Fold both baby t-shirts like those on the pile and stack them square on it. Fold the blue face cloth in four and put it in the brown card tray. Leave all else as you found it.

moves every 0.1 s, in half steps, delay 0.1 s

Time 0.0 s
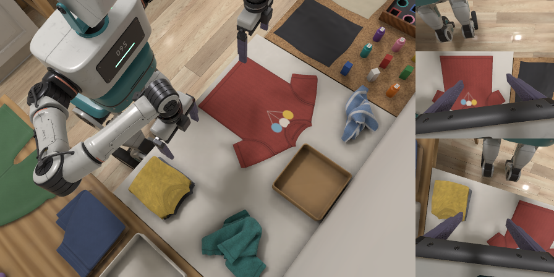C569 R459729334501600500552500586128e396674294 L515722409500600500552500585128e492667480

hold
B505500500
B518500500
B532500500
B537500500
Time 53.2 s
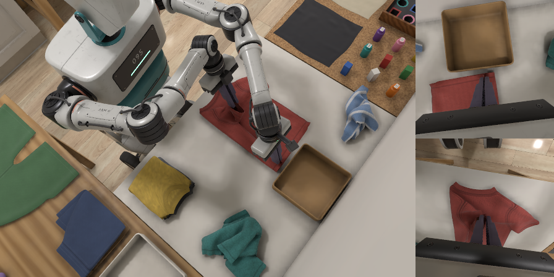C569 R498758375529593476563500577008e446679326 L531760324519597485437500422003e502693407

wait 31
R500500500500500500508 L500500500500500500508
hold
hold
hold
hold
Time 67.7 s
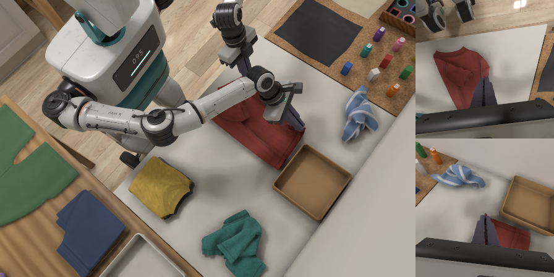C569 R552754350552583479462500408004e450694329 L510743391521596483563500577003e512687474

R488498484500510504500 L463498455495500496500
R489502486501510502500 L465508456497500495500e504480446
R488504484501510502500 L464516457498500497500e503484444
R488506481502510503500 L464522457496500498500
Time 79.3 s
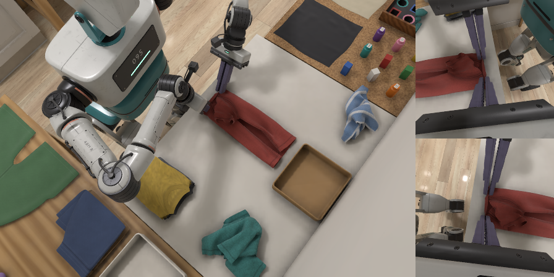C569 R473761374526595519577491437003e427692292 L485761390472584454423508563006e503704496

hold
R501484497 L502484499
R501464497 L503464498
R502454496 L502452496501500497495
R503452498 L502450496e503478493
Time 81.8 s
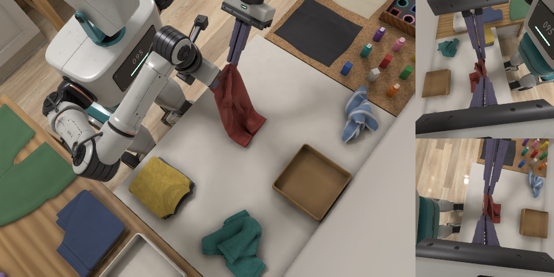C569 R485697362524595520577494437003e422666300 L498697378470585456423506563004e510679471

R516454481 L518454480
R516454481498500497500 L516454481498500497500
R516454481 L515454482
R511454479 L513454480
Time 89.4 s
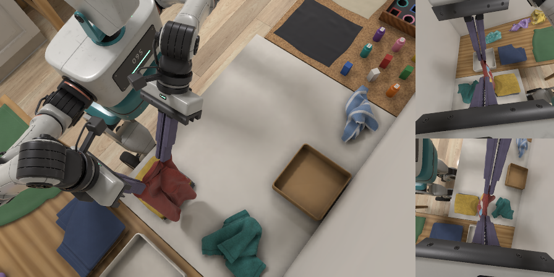C569 R445673285526596506579483441003e372658286 L458673301474578443421517559004e480657405

R500500500
hold
hold
hold
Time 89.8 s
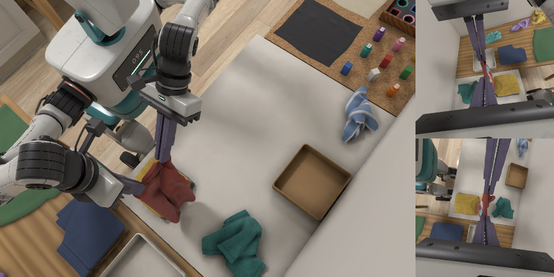C569 R445673284526596506579483441003e372658286 L457673301474578443421517559004e480657404

hold
hold
hold
hold
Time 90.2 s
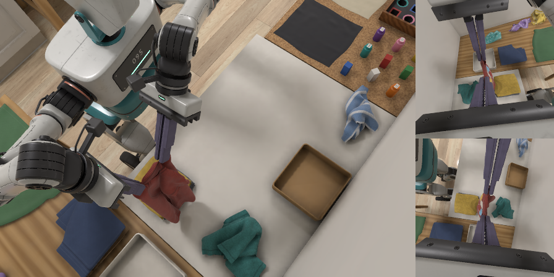C569 R445673284526596506579483441003e372658286 L457673301474578443421517559004e480657404

hold
R500506500 L500508500
R498514501 L500514500
R498518501501500502500 L501518502501500502500
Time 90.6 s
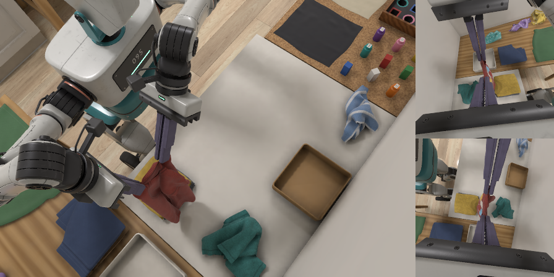C569 R445674284526596506579483441003e372659286 L457673301474578443421517559004e481658405

R498518501 L499518503
R497520502 L498518504
R495520503503498501500 L495518503501500502500
R490518506 L488518507504500502500
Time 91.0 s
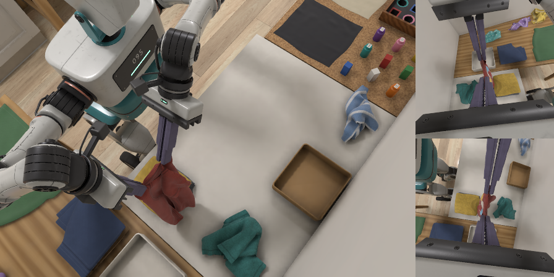C569 R444678285525597507579484441003e370661284 L457678301473578443421516559004e484659406

R484518512504500502500 L484520512504498502500
R475518520506500501500 L477520519504498502500
R470520523506500501500 L470520523506500501500
R467522523507500503500 L466522525506500501500
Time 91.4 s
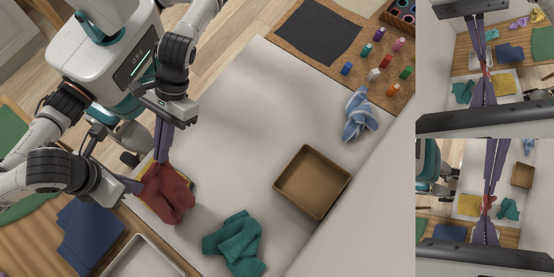C569 R442682287524597509579486441003e366665283 L454681303473579445420514559004e486660408

R467522523507498503500e470518497 L468522524506500501500e505494516
R470524523507498503500 L471524522507500503500e503494512
R472526520 L473526521507500503500
R476530517504500502500 L476530517506500501500
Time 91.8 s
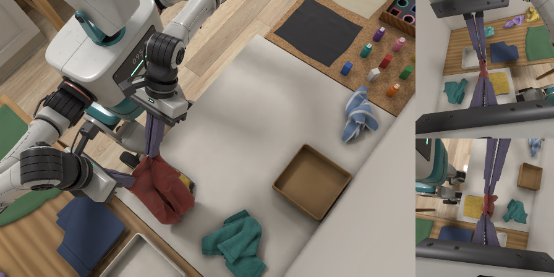C569 R434687293523596514580490441003e360669281 L446687309472581448420510559004e488659411

R476532517507500503500 L476532517506500501500
R476534517507500503500 L476534517506500501500
R479534515506500501500 L479532515504500502500
R487520510 L487520510504500502500
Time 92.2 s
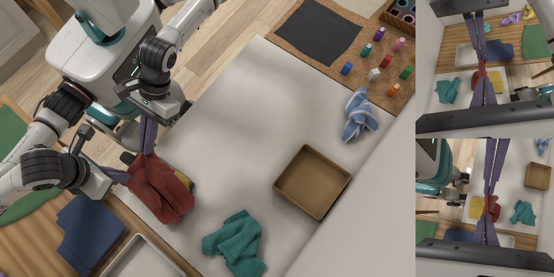C569 R429694297521596518580493440003e355675280 L441694313471582451420507560004e489660412

R495506503501500502500
R500500500
hold
hold
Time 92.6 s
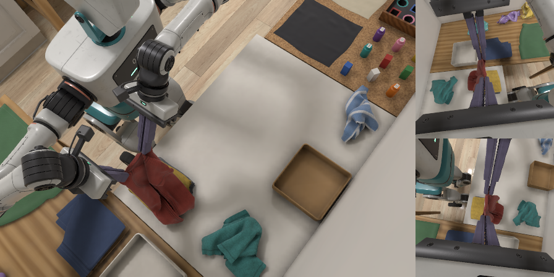C569 R427697298521596519580495440003e353678280 L439697314470583453420505560004e490660412

hold
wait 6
R509480495 L510482496499500498500
R516462492499500498500 L517462494
R519458493498500497500 L519456493499500498500
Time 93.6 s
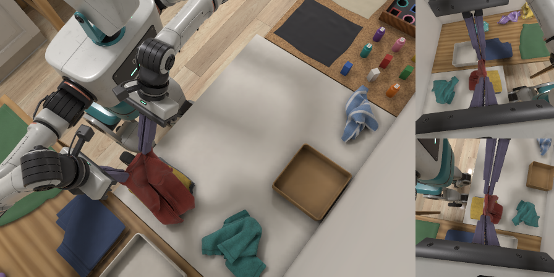C569 R428694297521596519580494440003e354676280 L440694313471583452420506560004e489660412

R519462493 L518460491498500497500
R516466492498500497500 L518466491498500497500
R516470492e512474509 L516470492496500498500
R515472493 L514472496
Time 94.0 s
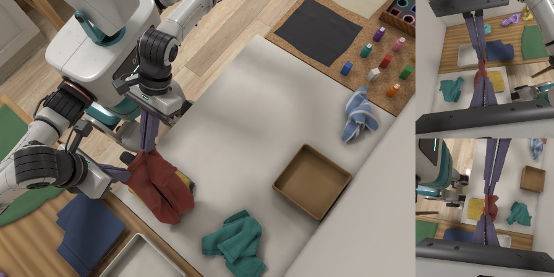C569 R432686295523596518580492440003e359671281 L444686312472583452420508560004e486658411

R514476496497500499500 L514474496
R511478495 L513478494499498498500
R511480495499500498500 L511482495
R510484496 L510484496499500498500
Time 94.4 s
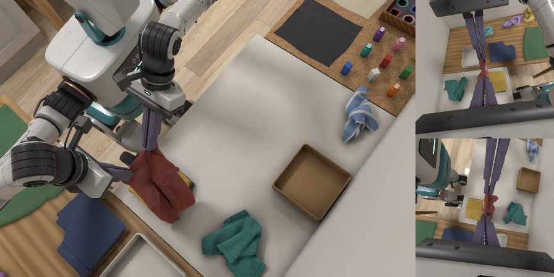C569 R435681294523596517580491440003e362666283 L447680311473582450420509559004e485656410

R510488496499500498500 L510486496499500498500
R505492497
hold
R500500500
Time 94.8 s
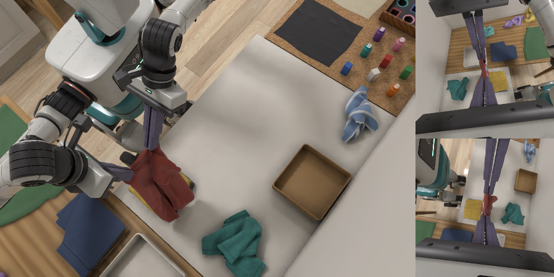C569 R437678294524596516580490440003e364664283 L449678310473582450420510559004e483655409

hold
hold
hold
hold
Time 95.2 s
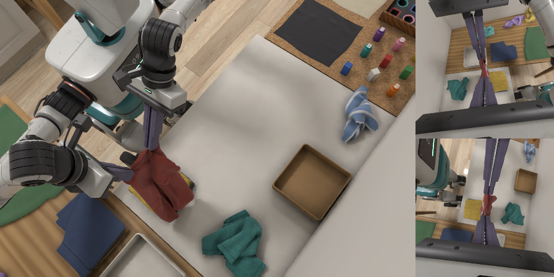C569 R437678294524596516580490440003e364664283 L449678310474582450420510559004e483655409

hold
R505494497 L505494497
R510488494497500499500 L510488494
R512488493 L510486494497500499500
R510488494 L510486494
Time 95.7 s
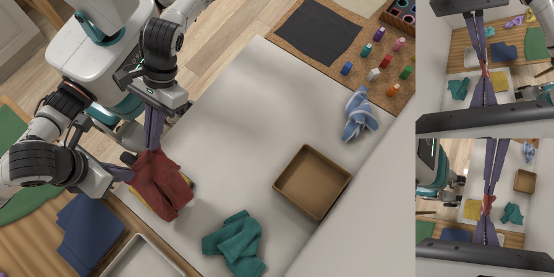C569 R438677293525596516580489440003e365663284 L450677309473582450420510559004e482655409

R510486494 L512486493
R512486493497500499500e508484509 L512488493
R512488493e506482513 L510488494497500499500
R510488494497500499500e506486510 L509488495
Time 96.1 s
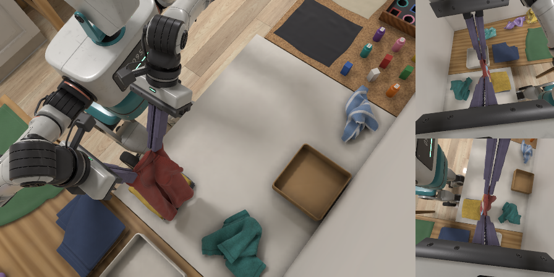C569 R440675292525596515580489441003e368660285 L452674308474582449420511559004e481655407

R505492497 L507492496
hold
R500500500
hold
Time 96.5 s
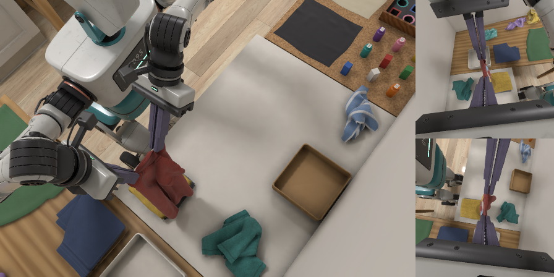C569 R441673291525596513580488441003e369658286 L454672307474581448420512559004e480655407

hold
hold
hold
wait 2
R497502502 L497502502
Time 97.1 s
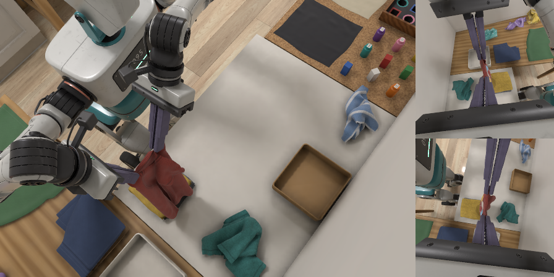C569 R441673291525596513580488441003e369658286 L454672307474581448420512559004e480655407

R493504504503500501500 L494504506503500501500
R491506508 L491506508
R489508509 L486508508
R487510510502500499500 L487510510502500499500
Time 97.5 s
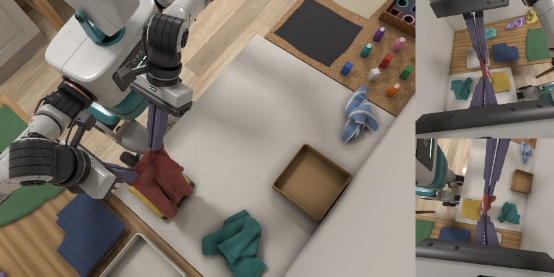C569 R440674292525596515579489440003e368659286 L452673308474582449420511559004e480655407

R486510511503500501500 L487512513503500501500
R482512513504498502500 L484512512504500502500
R481514514504498502500 L482514516504500502500
R476518515 L477518516
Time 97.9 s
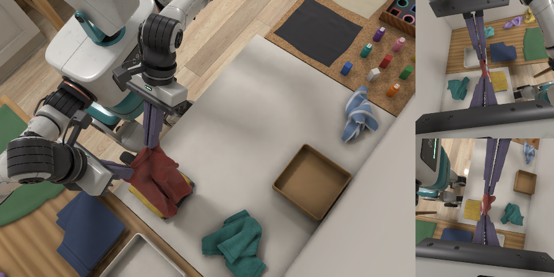C569 R437676294524596516580490441003e365661285 L449675311473583450420510559004e482655409

R474520519503500501500 L476520517503500501500
R474522519504500502500 L474522519504500502500
R473524517504500502500 L473524517504500502500
R474526516504500502500 L476526517504500502500
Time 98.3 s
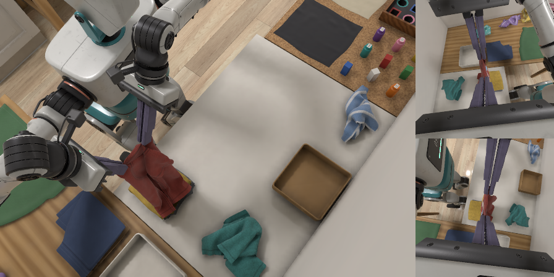C569 R431681298523595519580492440003e360666283 L443681315472583452420508560004e485655411

R476528517504500502500 L476528517504500502500
R476532517504500502500e473522498 L476532517504500502500
R474534516504500502500 L476536517
R474536516 L474538519503500501500
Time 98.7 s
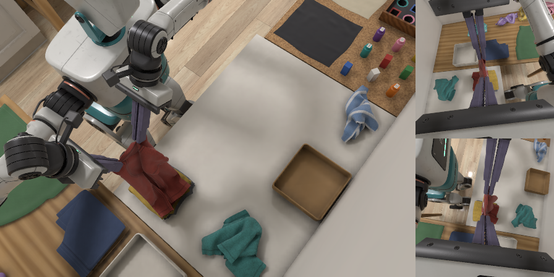C569 R425688302522595521580495440003e354671282 L438687319471584454420505560004e487656413

R476536515503498501500 L476536515504500502500
R485522509 L486522508
R495508503501500502500 L495508503
hold
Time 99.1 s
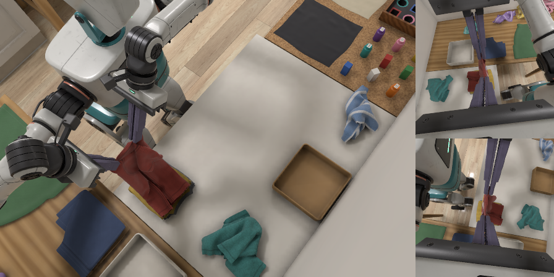C569 R421694305522595523580496440003e350678281 L434693321470585456420503560004e489657414

hold
hold
hold
hold
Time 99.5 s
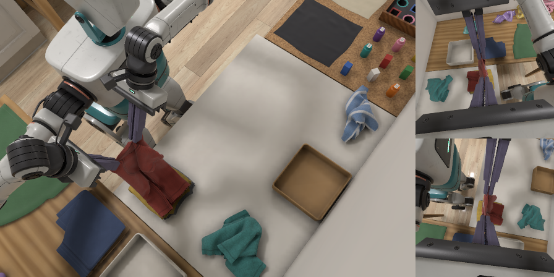C569 R421694305521595522580496440003e350678281 L434693321470585456420503560004e489657414

hold
hold
hold
hold
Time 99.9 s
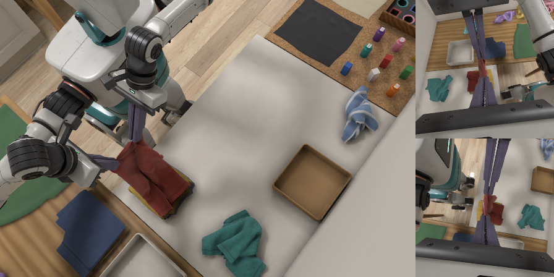C569 R421694305521595522580496440003e350677281 L434693321470585456420503560004e489657414

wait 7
R485518509501500502500 L485518509
R468536517 L471536518503500501500e504498507
R465542519503500501500 L467542518502500503500e503498505
R472540515504500502500 L472540515502500503500e504502502
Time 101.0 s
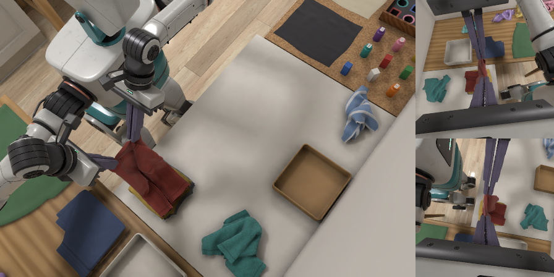C569 R418698307521595523580497440003e347681281 L430697323470585456420503560004e489657415

R479538508503500505500 L480538510502500503500
R486536504 L486536504
R493534500 L493534500
R497532495 L496532498
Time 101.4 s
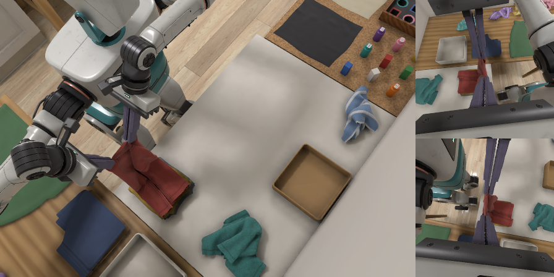C569 R413706309519595524580499440003e343689281 L426706325469585457420501560004e490658415

R500530493 L500530496
R505530492 L506530494
R516530488501500502500 L517530485502500503500
R527528479502500503500 L529530478
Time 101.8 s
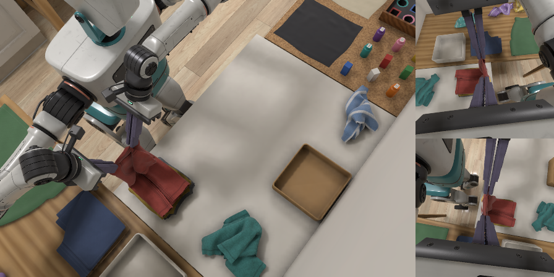C569 R413713308519595525580500440003e341694281 L426713324469585457420501560004e491661414

R538528470503500505500 L539530471504500502500
R543530466502500503500 L541528468504500502500
R541532468502500503500 L541530468503498505500
R537532472502500503500 L539534471503498505500
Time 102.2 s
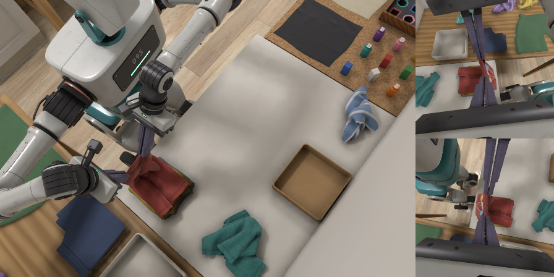C569 R421720302516595527580504440003e344692279 L433719318466585460420497560004e494668410

R535534473502500503500 L535534473503500505500
R534536475502500503500 L534536475503500505500
R532536476503500505500 L532536476502500503500
R530536477503502505500 L531536478502500503500
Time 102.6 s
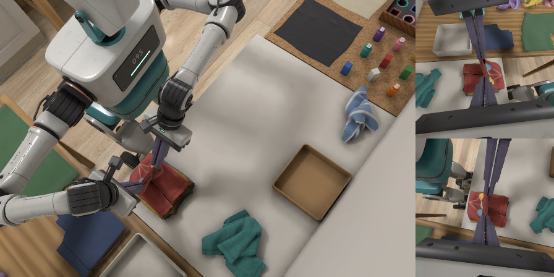C569 R429728296512595529580508441003e350689278 L441727312462584462420492560004e496676407

R527534479502502503500 L528534480503498505500
R525534480502500503500 L525534480505498504500
R523534481503500505500 L523534481505500504500
R524534483505500504500 L523534481503500505500
